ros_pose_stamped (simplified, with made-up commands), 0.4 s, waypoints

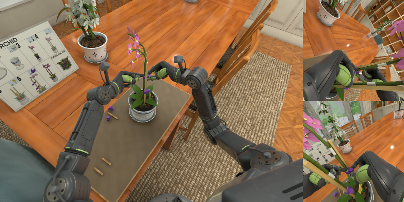R 584 -223 1029, 49 65 -57, 80 -61 -1, 1, tips 14 34 124, 17 55 124, 6 45 63, -10 43 56, -22 42 51. L 596 -191 1038, -32 -93 -16, -91 25 34, 0, tips 21 -44 80, 17 -46 124, 6 -44 74, -10 -40 66, -22 -38 60. Base. Camera 175 143 1573, 43 -42 -80, -63 -77 7
right_pose: {position: {x: 0.5845, y: -0.2226, z: 1.0291}, orientation: {x: -0.795, y: -0.392, z: -0.414, w: 0.208}}
right_gripper: {position: 0.0008}
right_thumb: {thumb_x: 0.0142, thumb_y: 0.0344, thumb_z: 0.1238}
right_index: {index_x: 0.0168, index_y: 0.0554, index_z: 0.1245}
right_middle: {middle_x: 0.0061, middle_y: 0.0450, middle_z: 0.0632}
right_ring: {ring_x: -0.0101, ring_y: 0.0430, ring_z: 0.0561}
right_little: {little_x: -0.0223, little_y: 0.0417, little_z: 0.0506}
left_pose: {position: {x: 0.5957, y: -0.1907, z: 1.0378}, orientation: {x: 0.547, y: -0.532, z: 0.277, w: 0.584}}
left_gripper: {position: 0.0000}
left_thumb: {thumb_x: 0.0206, thumb_y: -0.0442, thumb_z: 0.0803}
left_index: {index_x: 0.0175, index_y: -0.0463, index_z: 0.1240}
left_middle: {middle_x: 0.0060, middle_y: -0.0439, middle_z: 0.0743}
left_ring: {ring_x: -0.0098, ring_y: -0.0399, ring_z: 0.0659}
left_little: {little_x: -0.0225, little_y: -0.0385, little_z: 0.0600}
base: {forward: 0.0000, left: 0.0000, turn_left: 0.000}

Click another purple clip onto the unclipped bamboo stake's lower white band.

right_pose: {position: {x: 0.5833, y: -0.2236, z: 1.0294}, orientation: {x: -0.793, y: -0.394, z: -0.415, w: 0.209}}
right_gripper: {position: 0.0000}
right_thumb: {thumb_x: 0.0178, thumb_y: 0.0473, thumb_z: 0.1199}
right_index: {index_x: 0.0183, index_y: 0.0442, index_z: 0.1206}
right_middle: {middle_x: 0.0061, middle_y: 0.0450, middle_z: 0.0622}
right_ring: {ring_x: -0.0098, ring_y: 0.0424, ring_z: 0.0566}
right_little: {little_x: -0.0219, little_y: 0.0417, little_z: 0.0509}
left_pose: {position: {x: 0.6045, y: -0.1766, z: 1.0386}, orientation: {x: 0.545, y: -0.533, z: 0.276, w: 0.585}}
left_thumb: {thumb_x: 0.0206, thumb_y: -0.0446, thumb_z: 0.0804}
left_index: {index_x: 0.0171, index_y: -0.0473, index_z: 0.1247}
left_middle: {middle_x: 0.0060, middle_y: -0.0439, middle_z: 0.0742}
left_ring: {ring_x: -0.0099, ring_y: -0.0399, ring_z: 0.0658}
left_little: {little_x: -0.0223, little_y: -0.0380, little_z: 0.0607}
base: {forward: 0.0000, left: -0.0002, turn_left: 0.000}
